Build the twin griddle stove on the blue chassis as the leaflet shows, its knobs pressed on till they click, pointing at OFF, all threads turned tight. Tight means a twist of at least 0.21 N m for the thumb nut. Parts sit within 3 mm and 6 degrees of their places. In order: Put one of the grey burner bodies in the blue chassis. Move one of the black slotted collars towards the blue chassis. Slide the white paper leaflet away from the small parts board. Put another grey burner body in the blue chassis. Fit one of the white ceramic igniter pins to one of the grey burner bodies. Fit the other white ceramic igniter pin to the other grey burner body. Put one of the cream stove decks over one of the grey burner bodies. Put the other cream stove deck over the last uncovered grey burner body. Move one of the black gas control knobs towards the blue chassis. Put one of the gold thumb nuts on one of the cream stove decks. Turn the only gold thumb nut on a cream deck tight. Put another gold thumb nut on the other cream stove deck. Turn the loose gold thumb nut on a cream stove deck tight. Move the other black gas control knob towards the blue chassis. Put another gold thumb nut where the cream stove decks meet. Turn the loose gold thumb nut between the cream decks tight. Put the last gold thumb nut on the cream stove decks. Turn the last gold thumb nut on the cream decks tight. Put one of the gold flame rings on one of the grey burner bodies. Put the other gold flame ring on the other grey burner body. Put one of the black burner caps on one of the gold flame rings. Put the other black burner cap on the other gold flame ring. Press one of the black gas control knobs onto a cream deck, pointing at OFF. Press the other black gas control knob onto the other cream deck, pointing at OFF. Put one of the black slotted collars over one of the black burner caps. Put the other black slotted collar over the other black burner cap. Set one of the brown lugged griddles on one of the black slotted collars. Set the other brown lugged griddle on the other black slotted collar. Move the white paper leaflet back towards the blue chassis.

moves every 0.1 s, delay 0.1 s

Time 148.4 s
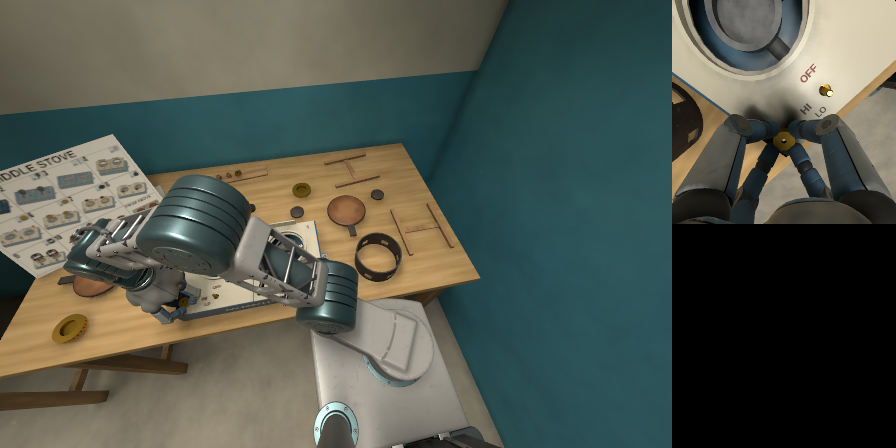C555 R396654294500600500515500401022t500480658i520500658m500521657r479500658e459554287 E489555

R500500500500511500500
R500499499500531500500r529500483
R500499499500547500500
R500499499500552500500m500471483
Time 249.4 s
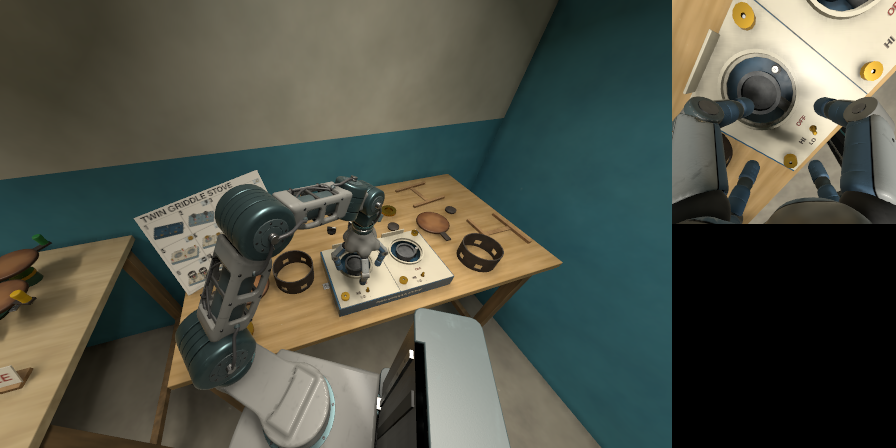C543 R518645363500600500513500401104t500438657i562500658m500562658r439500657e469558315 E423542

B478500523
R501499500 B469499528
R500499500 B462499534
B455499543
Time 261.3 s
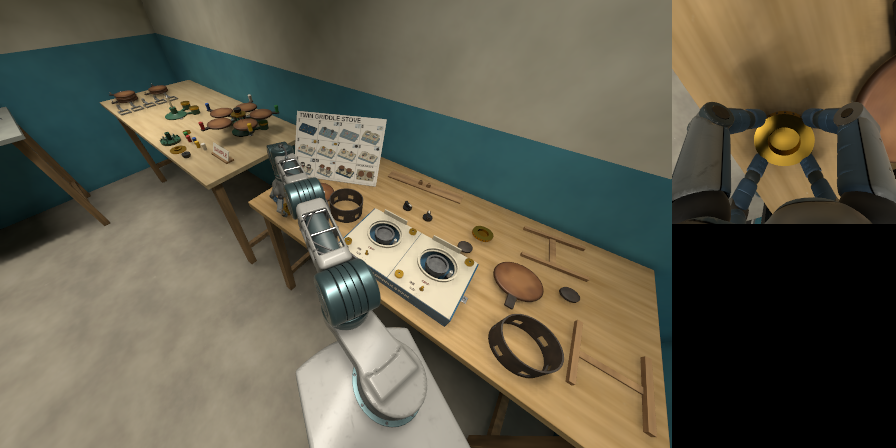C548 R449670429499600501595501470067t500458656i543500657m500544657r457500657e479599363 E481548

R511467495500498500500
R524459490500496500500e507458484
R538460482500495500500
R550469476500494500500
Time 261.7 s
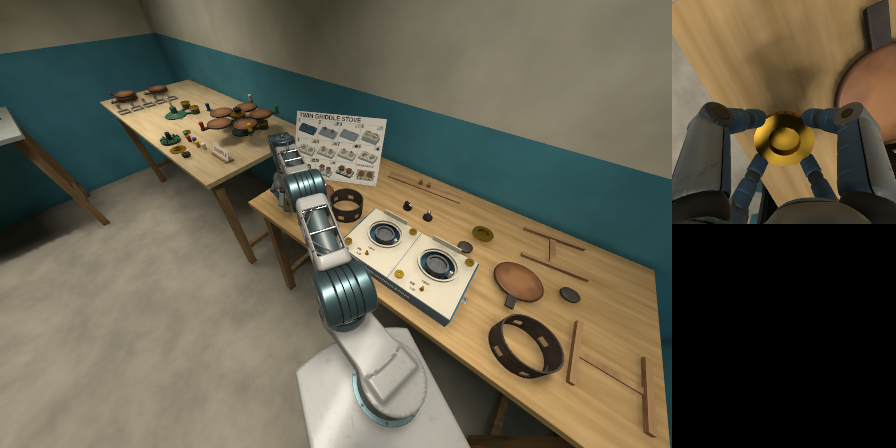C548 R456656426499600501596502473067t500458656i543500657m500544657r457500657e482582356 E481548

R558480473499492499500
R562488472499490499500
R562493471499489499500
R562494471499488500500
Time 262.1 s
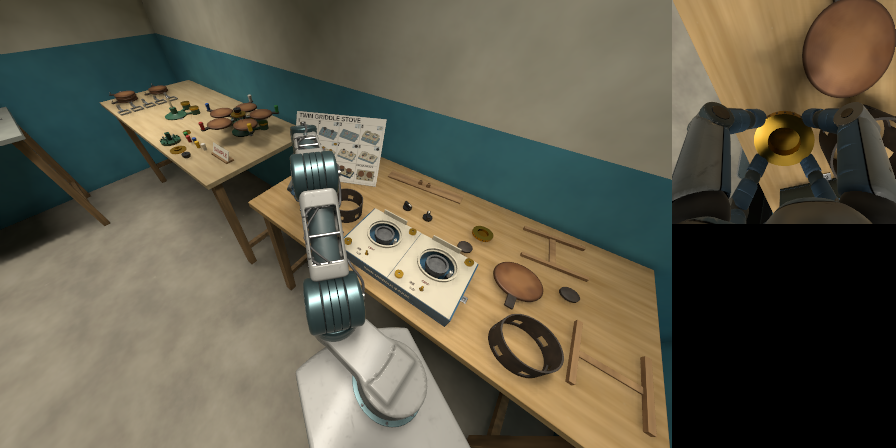C548 R480649415499600501599501485067t500458656i543500657m500544657r457500657e492565344 E481548

R562495472499487500500
R563495472499487499500
R562495472499488499500
R562495472500489499500
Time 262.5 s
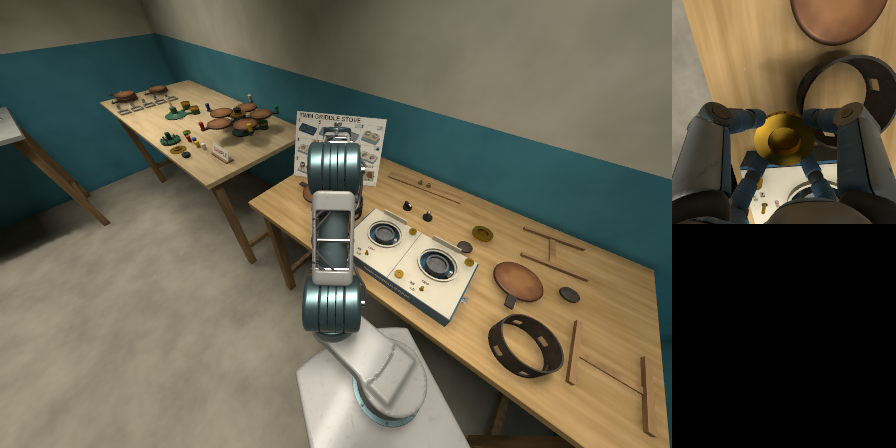C548 R502647405499600501600501502067t500458656i543500657m500544657r457500657e500558336 E481548

R562496472500491500500
R562498471499492500500
R558503474499494500500e519497491
R551509477499495499500
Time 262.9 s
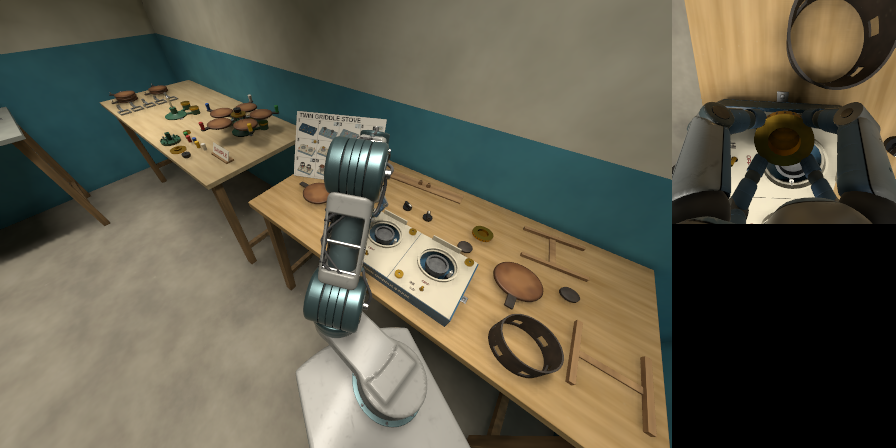C548 R531646392498600501598502517067t500458656i543500657m500544657r457500657e512552328 E481548

R537516482499497499500
R522520490500498499500
R509518496
R502509499
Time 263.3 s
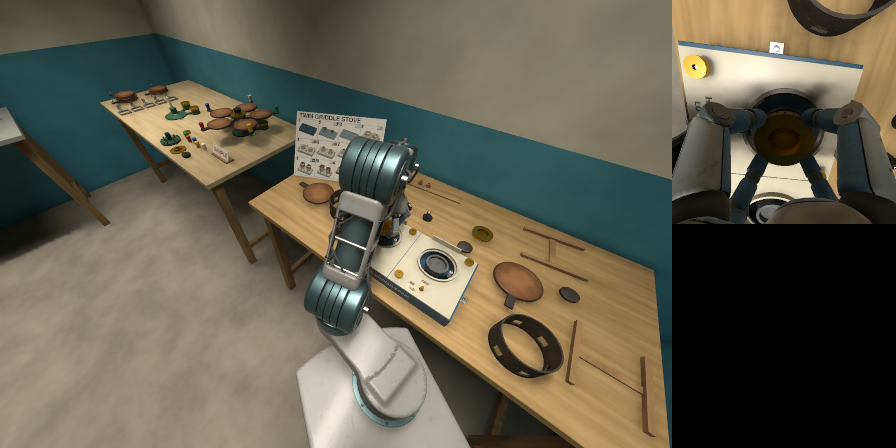C548 R545653385499600501598501522067t500458656i543500657m500544657r457500657e516553329 E481548

hold
hold
hold
hold
R500500500499500500500
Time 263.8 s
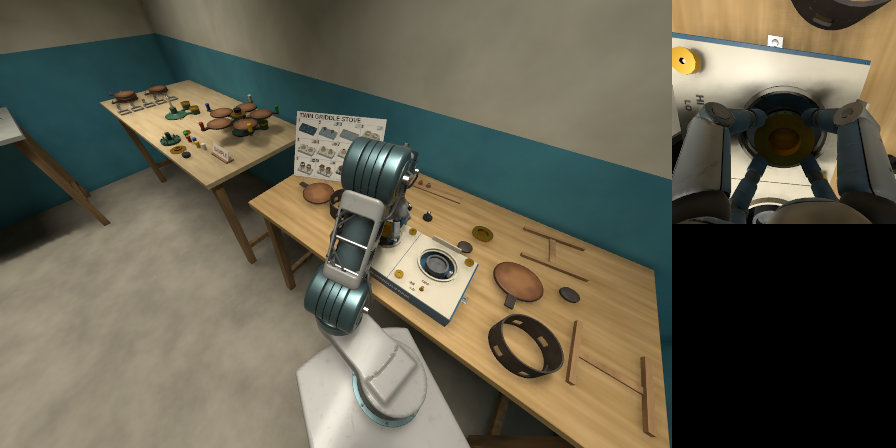C548 R545654385499600501598501522067t500458656i543500657m500544657r457500657e517554329 E481548

R499501500
R499503500i481499494r520499493
R499504500
R500505500
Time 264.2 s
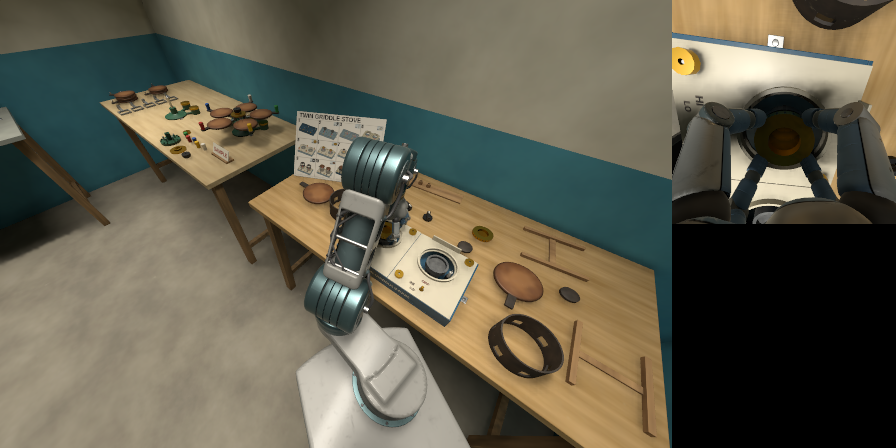C548 R545656385499600500598501521067t500458656i543500657m500544657r457500657e517554330 E481548

R500505500
R500504500
R500504500
hold
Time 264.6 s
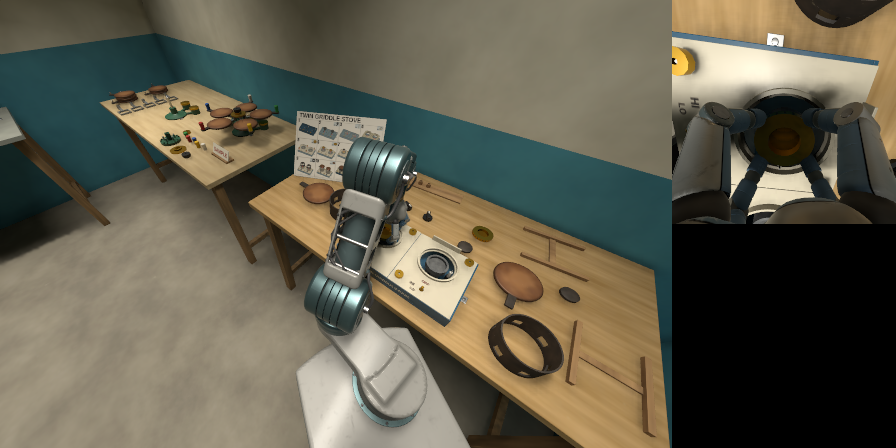C548 R545658386499600500598501522067t500458656i543500657m500543657r457500657e517555331 E481548

hold
Rt500509498i485499496m500485496r515499496
Rt500503499i495500499m500495499r505500499
R500500500t500499500i501500500m500501500r499500500
R500498500t500497500i503500500m500503500r497500500
R502488500t500495500i505500500m500505500r495500500
R507478500t500482500i518500500m500517500r482500500
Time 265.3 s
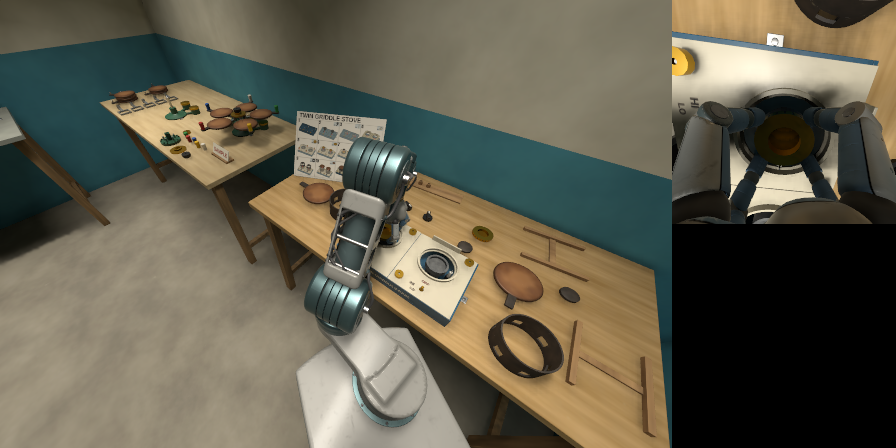C548 R545656385499600500598501522074t500454657i546500657m500547657r454500657e517554330 E481548

R523476502r484500500
R541482504t500489500i512500500r488500500
R556490505m500505500
R563496505
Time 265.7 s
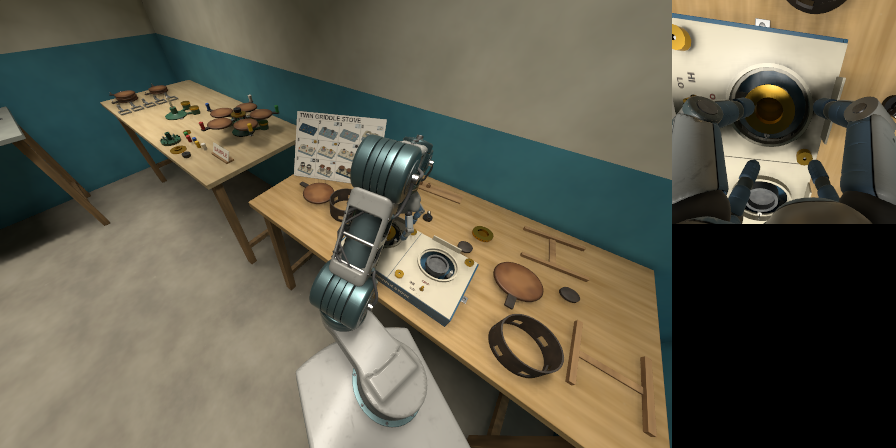C548 R557648387499600500598501522104t500439657i561500657m500561657r439500657e521553330 E481548

R565499505t500499501
R565501506
R565503506500499499500
R565503505
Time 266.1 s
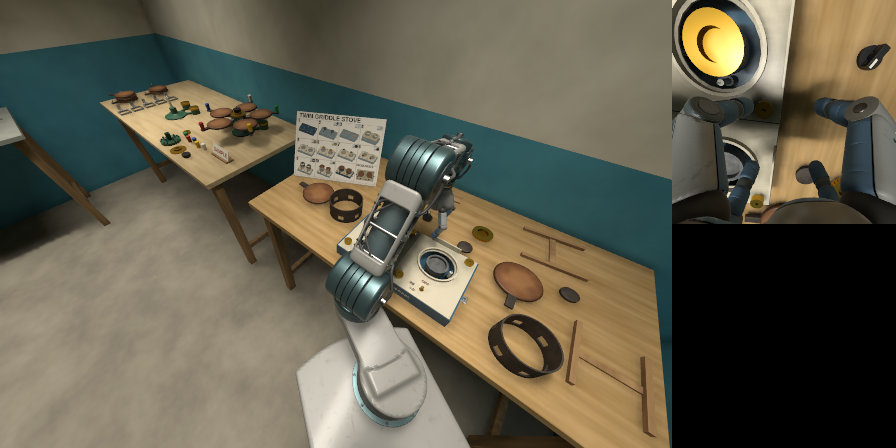C548 R587648389499600499597501522106t500438658i562500657m500562657r438500657e542559339 E481548

R565503505
R565503505
R565504505e548526511
R564505505
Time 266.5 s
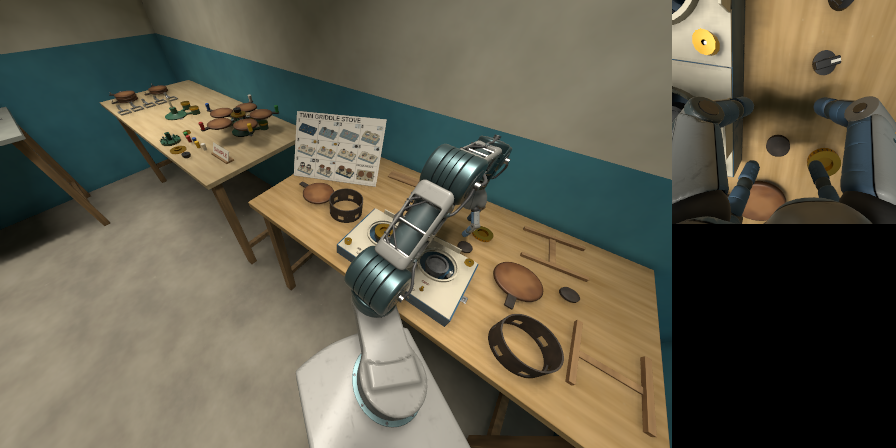C548 R611649391499600499597501523106t500438658i562500657m500562657r438500657e558565344 E481548

R563510506
R561516505
R550524504
R537530503
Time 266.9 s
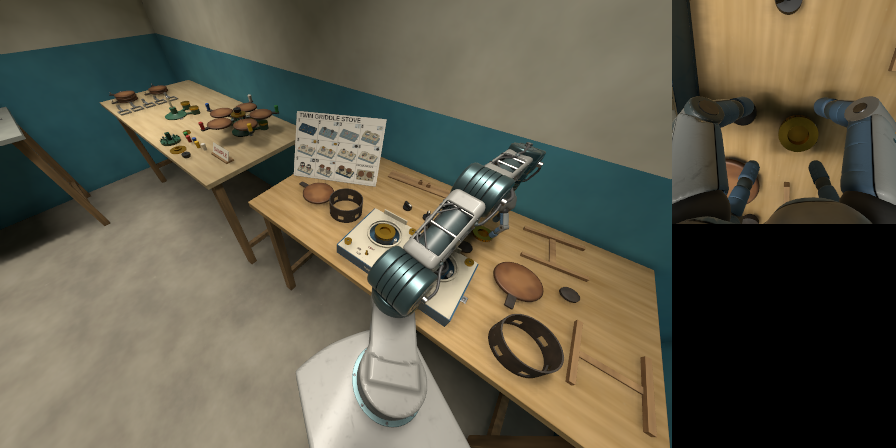C548 R637654393499600499597501522106t500438658i562500657m500562657r438500657e580579348 E481548

R520530503
R508526502
R501514502
R500505501
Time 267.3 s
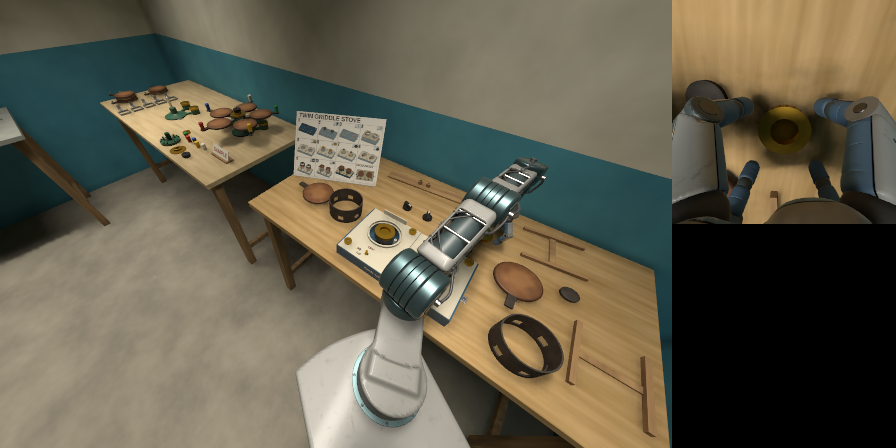C548 R645666394499600499597501523106t500438658i562500657m500562657r438500657e590590349 E481548

hold
hold
hold
R499504500t500512500i488500500m500488500r512500500
R499509500501501500500
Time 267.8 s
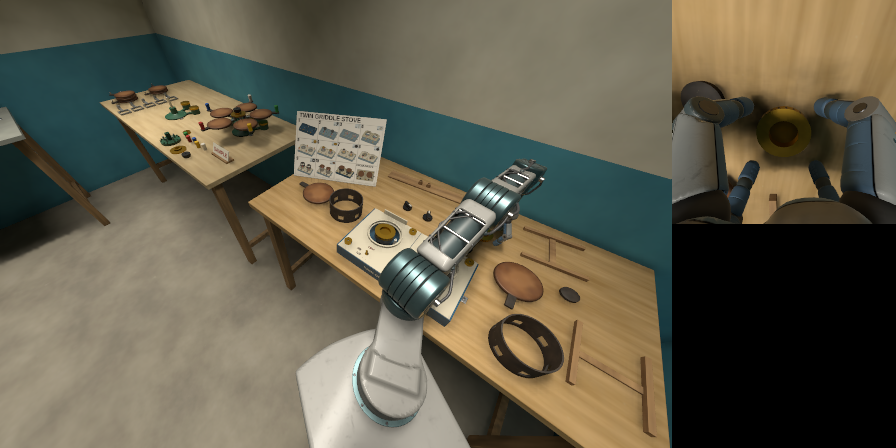C548 R645666394500600499597500522105t500438658i561500657m500562657r438500657e590590349 E481548

R499510500t500512499i488500500m500488500r512500500
R499507500t500512500i488500500m500488500r512500500
R500503500t500508500i493500500m500492500r507500500
R500501500t500504499i494500499m500494499r506500499
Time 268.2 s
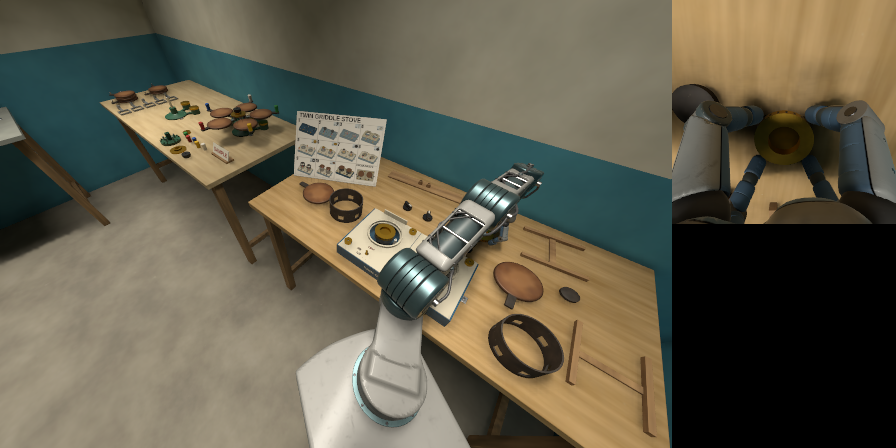C548 R644670394500600500598500522072t500456658i545500657m500546658r454500657e590591349 E481548

Rt500508498i487500497m500487497r513500497
Rt500513496i479500494m500479494r521500494
Rt500513496m500479494r521500494
Ri480500494
Rt500512497
R499492499
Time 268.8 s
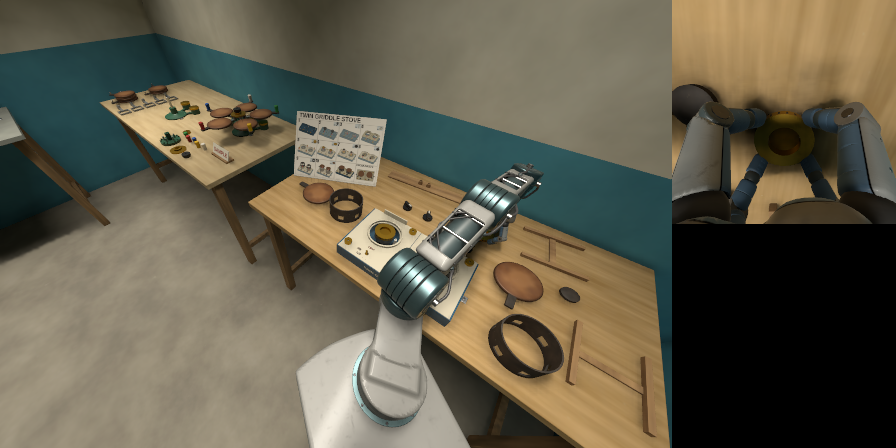C548 R644670394500600500598500522068t500457656i543500657m500544657r456500657e590591349 E481548

R498480499
R491467494
R480458487
R467458478e461460486
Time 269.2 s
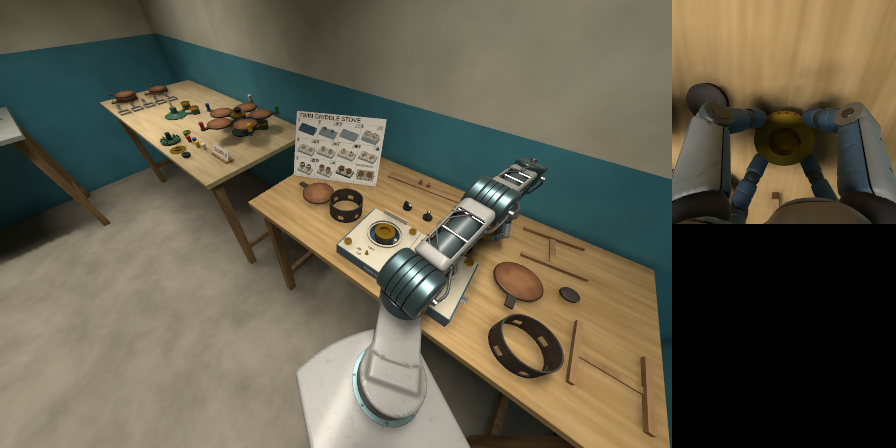C548 R642661393500600500598500522068t500457656i543500657m500544657r456500657e584582347 E481548

R456465470
R449476465
R447483463
R446488462
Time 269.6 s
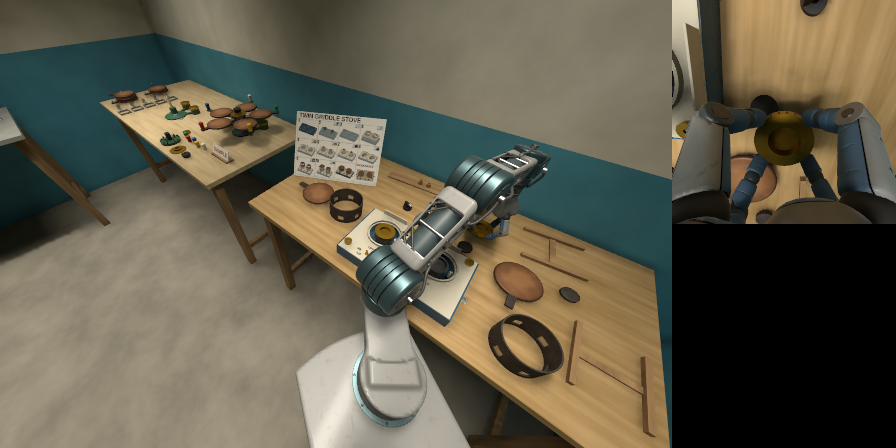C548 R626649382500600501598500522068t500457656i543500657m500544657r456500657e569569340 E481548

R445491462
R445493462
R445496461
R449503464
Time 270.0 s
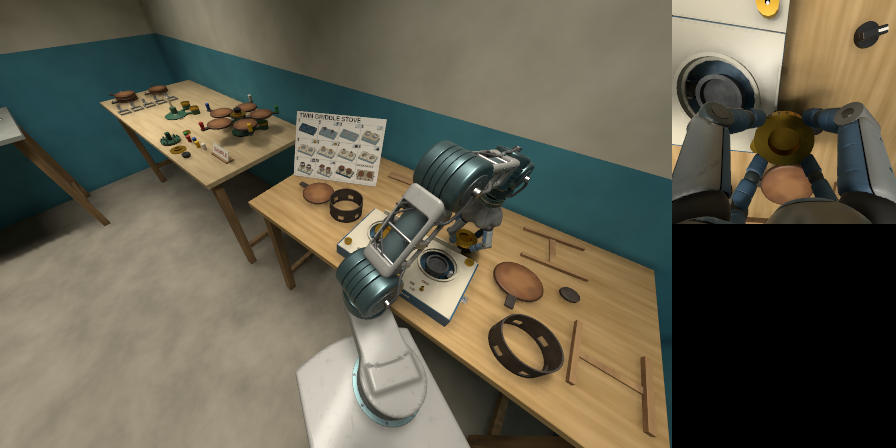C548 R601644364500600501598499522068t500457656i543500657m500544657r456500657e541553325 E481548

R455512469
R468520478
R483523488
R494519496
